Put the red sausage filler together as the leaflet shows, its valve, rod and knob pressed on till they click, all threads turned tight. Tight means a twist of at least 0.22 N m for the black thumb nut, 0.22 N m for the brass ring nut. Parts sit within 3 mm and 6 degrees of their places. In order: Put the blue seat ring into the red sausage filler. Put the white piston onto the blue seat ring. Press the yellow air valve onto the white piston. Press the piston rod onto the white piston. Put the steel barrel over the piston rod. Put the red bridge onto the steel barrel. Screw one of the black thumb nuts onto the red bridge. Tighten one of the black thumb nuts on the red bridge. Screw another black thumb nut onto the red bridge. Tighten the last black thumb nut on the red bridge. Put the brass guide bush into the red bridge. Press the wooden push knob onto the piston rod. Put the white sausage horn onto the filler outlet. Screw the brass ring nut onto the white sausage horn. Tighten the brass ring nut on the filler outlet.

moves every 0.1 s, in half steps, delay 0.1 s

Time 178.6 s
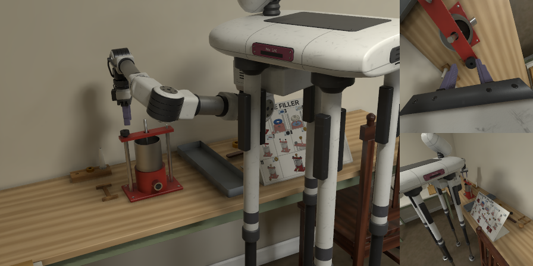C523 R428653655499600500507500400043e468613574

R596452576500486500504
R598460578501484499500
R600470581501484499505e492450551
R602486582501484499500e489454559
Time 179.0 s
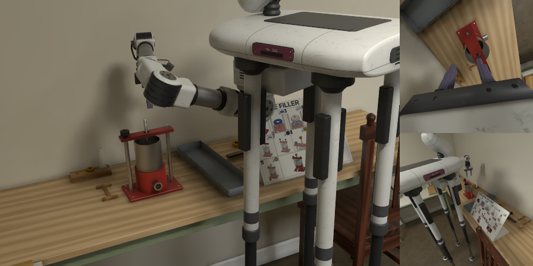C523 R448644671498600501517501401048e466604582

R605500582500484500500e470486569
R603516581501484499500e463502576
R600530581501486499500e456520589
R599542579501486499503e460516596
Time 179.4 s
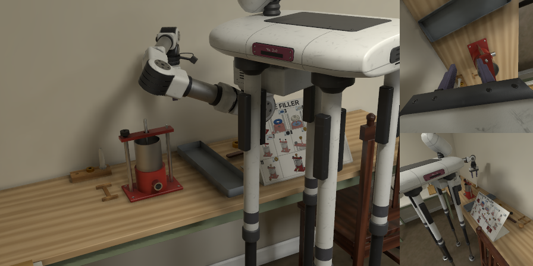C523 R469644687498600501528501404048e462599595

R598550578501486499500e459530606
R593554576501486499500e470522609
R593558574501486499500e482516615
R593558573501486499500e486528622
